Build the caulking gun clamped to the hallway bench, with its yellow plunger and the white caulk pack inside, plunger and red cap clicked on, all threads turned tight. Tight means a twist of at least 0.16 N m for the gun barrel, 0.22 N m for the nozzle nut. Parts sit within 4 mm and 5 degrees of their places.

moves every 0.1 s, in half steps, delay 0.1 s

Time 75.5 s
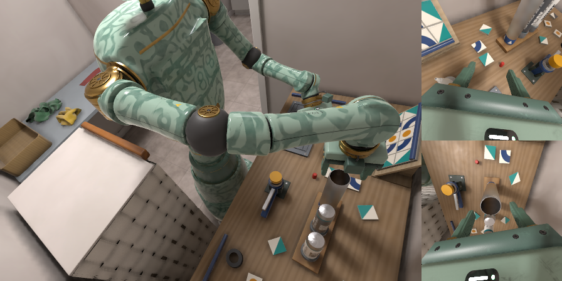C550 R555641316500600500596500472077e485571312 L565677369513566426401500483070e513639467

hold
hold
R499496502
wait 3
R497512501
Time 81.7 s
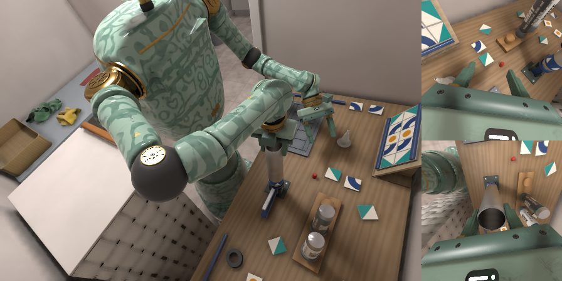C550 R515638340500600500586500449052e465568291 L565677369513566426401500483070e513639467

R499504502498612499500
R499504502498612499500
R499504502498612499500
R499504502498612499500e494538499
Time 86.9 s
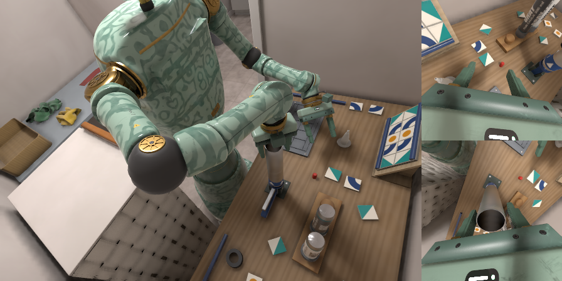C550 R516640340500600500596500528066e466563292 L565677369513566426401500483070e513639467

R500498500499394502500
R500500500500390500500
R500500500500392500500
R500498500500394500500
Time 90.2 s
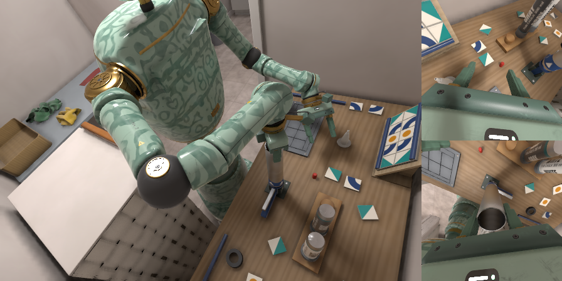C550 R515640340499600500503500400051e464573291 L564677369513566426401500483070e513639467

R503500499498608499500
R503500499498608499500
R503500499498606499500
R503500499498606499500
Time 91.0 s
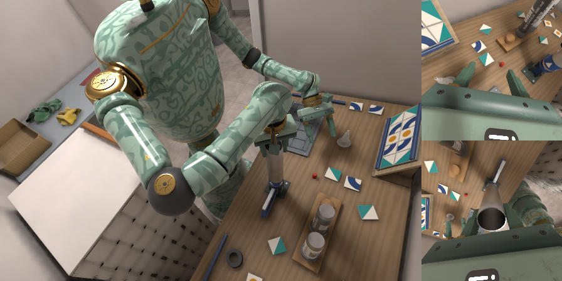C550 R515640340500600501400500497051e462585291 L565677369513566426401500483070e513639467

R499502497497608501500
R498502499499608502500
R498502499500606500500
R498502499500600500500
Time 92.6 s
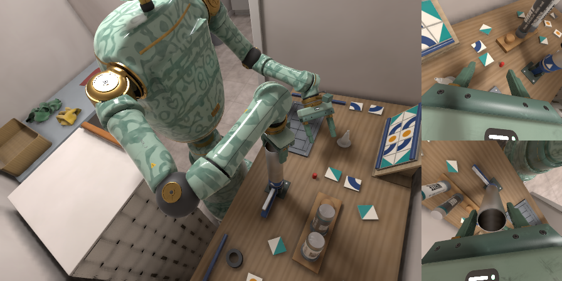C550 R516640339500600500442500581065e461594293 L565677369513566426401500483070e513639467

R500498500500394500500
R500498500500390500500
R500498500500390500500
R500498500500392500500
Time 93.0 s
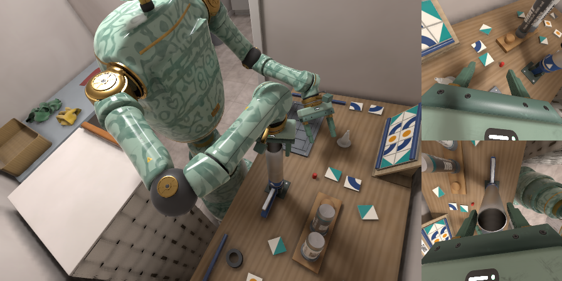C550 R516640340500600499401500517065e462587292 L565677369513566426401500483070e513639467

R500500500500390500500
R500500500502392501500
R500498500502392501500
R500498500500390500500
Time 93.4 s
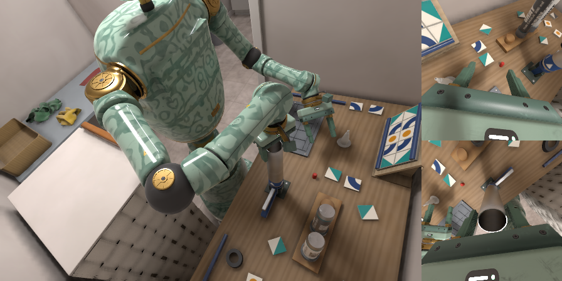C550 R516640339500600500419500441065e463581291 L565677369513566426401500483070e513639467

R499498502500392500500
R499498502500390500500
R499498502500390500500
R500498500500392500500
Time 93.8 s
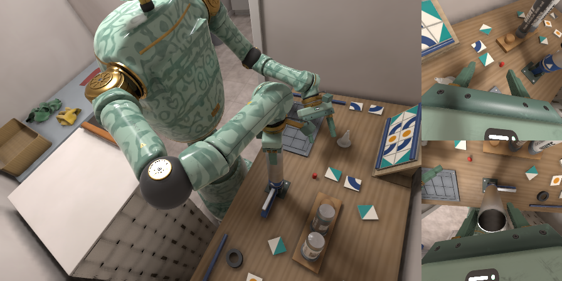C550 R516640340500600500486500401065e464575291 L565677369513566426401500483070e513639467

R500498500500392500500
R500500500500390500500
R500500500500390500500
R500498500500390500500
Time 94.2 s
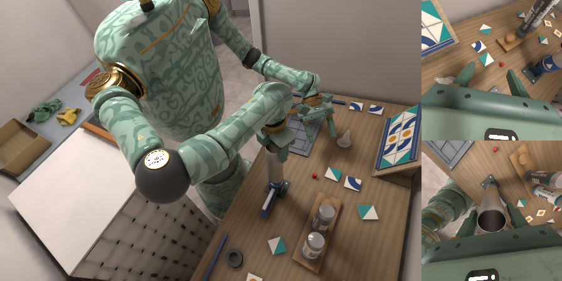C550 R516640340500600500561500420065e465570291 L565677369513566426401500483070e513639467

R500498500499390502500
R499498502499392502500
R500498500500390500500
R500500500502392501500
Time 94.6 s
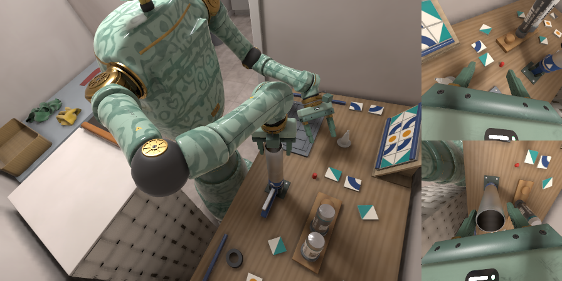C550 R516640340500600499599500488065e466565292 L565677369513566426401500483070e513639467

R500500500499392502500
R499498502500392500500
R499498502500392500500
R500498500499392502500
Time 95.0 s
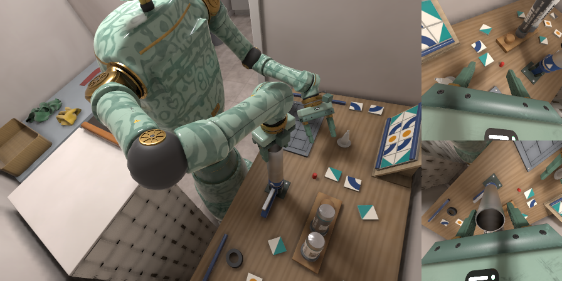C550 R516640340500600500578500563065e467561293 L565677369513566426401500483070e513639467

R500500500499392502500
R500500500500392500500
R500498500500400500500
R497498501499422502500
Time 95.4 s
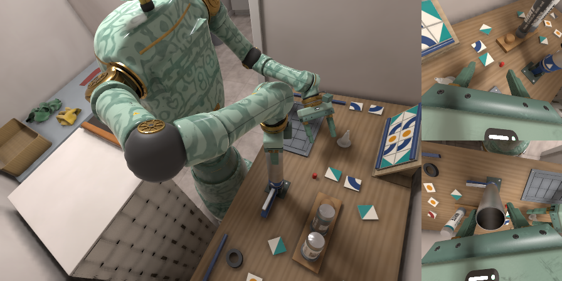C550 R516640340500600500511500599065e467557295 L565677369513566426401500483070e513639467

R499498502500446500475
R500500500500476500500
R498500499500498500500
hold
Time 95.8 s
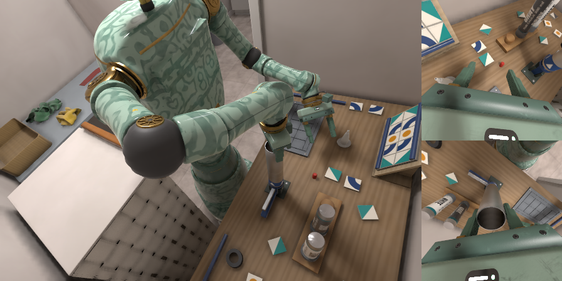C550 R516640340500600500478500598051e468555295 L565677369513566426401500483070e513639467

hold
hold
hold
R500500500500518500500
R500500500500538500500
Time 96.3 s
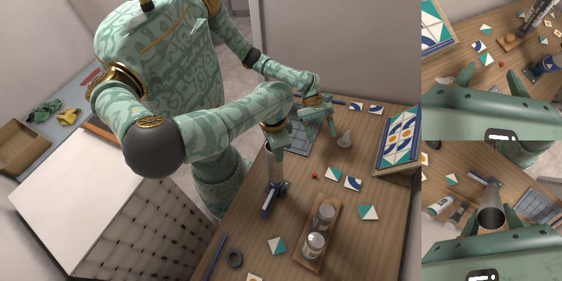C550 R516640340500600500481500598052e468555295 L565677369513566426401500483070e513639467

R500500500500566500500
R499500502500590500500
R499500502500602500500
R499500502500606500500
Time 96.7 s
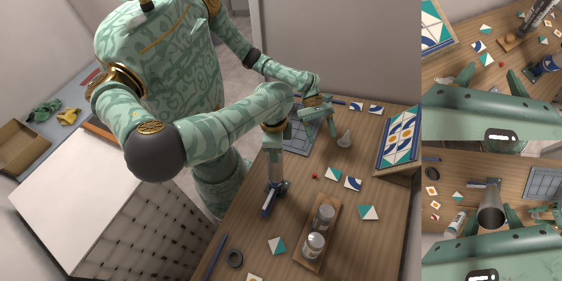C550 R516640339500600500534500594052e467557294 L565677369513566426401500483070e513639467

R498500503500608500500
R500500504501608498500
R500500504501608498500
R501500505501608498500
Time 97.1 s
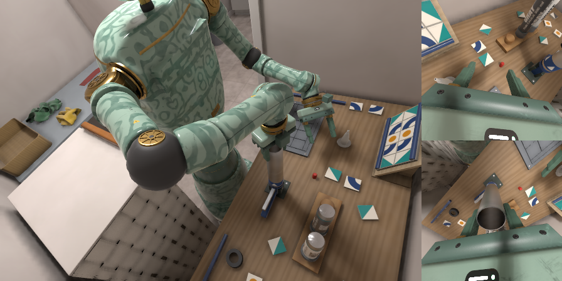C550 R516640339500600500590501543052e466560293 L564677369513566426401500483070e513639467

R501500505501608498500
R503502506501608498500e498530496
R503502506501608498500
R506502506499606497500
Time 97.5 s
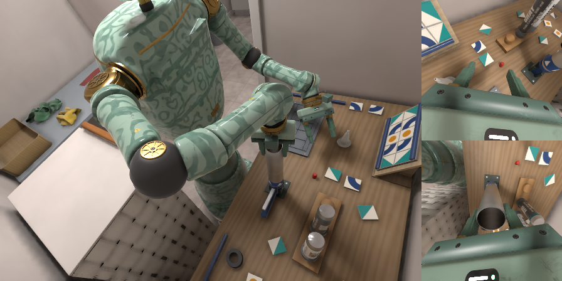C550 R515640339499600500594501465052e465565292 L564677369513566426401500483070e513639467

R506502506499606497500
R506502506499608497500
R509502505499608497500
R510502503499608497500
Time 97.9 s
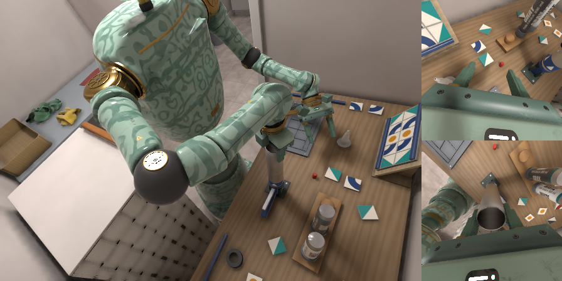C550 R515640339499600500542500409051e464570291 L564677369513566426401500483070e513639467

R508502502499608497500
R509502500499608497500
R509502500498608496500
R509502500497608498500
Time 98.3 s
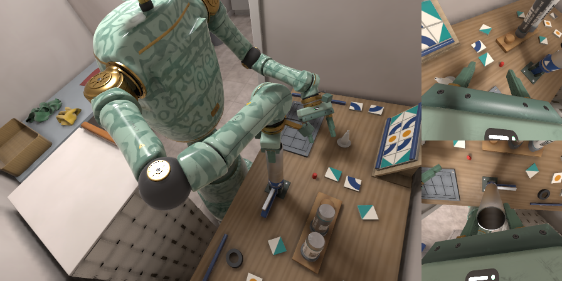C550 R515641340499600501465500406051e463575291 L564677369513566426401500483070e513639467

R508502498498610499500
R508502498498610499500
R506502497498610499500
R506502497498608499500
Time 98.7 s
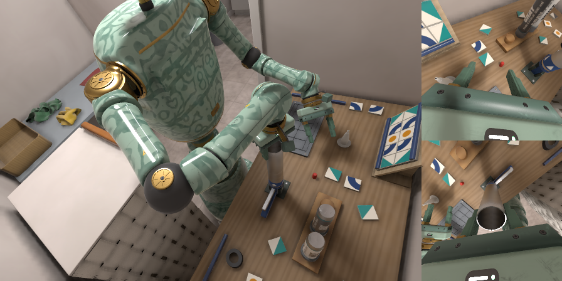C550 R515641340500600500409500459051e463581291 L564677369513566426401500483070e513639467

R505502496498606499500
R504502498498608499500
R502502497498610499500
R502502497500608500500
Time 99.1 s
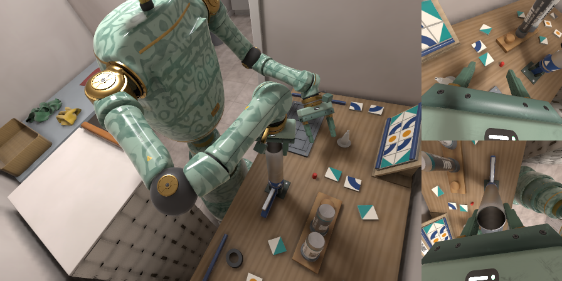C550 R516641340500600500407500536051e462587292 L565677369513566426401500483070e513639467

R499502497500606500500
R499502497500602500500
R498502499500580500500
R498502499500552500500
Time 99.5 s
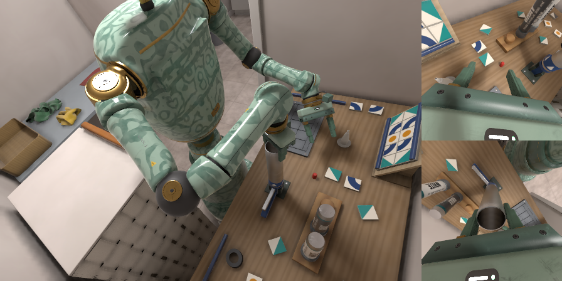C550 R516641340500600500455500589051e461593293 L565677369513566426401500483070e513639467

R498502499500528500500
hold
hold
R497502501498502499514
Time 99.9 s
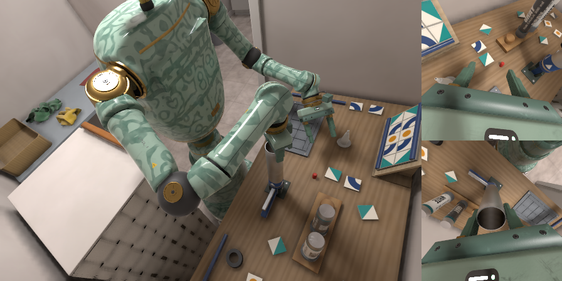C550 R516641340500600500472500596051e461595294 L565677369513566426401500483070e513639467

hold
R497500501500488500500
R500500500500466500500
R500498500500436500500
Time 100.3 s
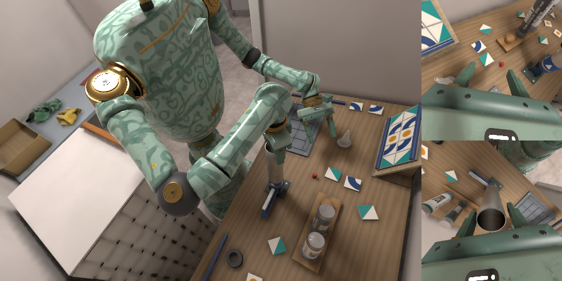C550 R516641340500600500467500594065e461595294 L565677369513566426401500483070e513639467

R500498500500414500500
R500498500502400501500
R500498500502396501500
R500498500500394500500
